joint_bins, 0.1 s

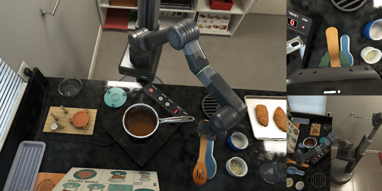R joints -48 52 45 0 83 -131, 553 446 135, -1 0 -100, 3 100 0, 32. Torso joints 478. Base. Camera 868 199 1010, -45 -9 -89, -24 97 3

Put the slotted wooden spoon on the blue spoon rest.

126 128 130 128 125 130 2 128 128 128 128
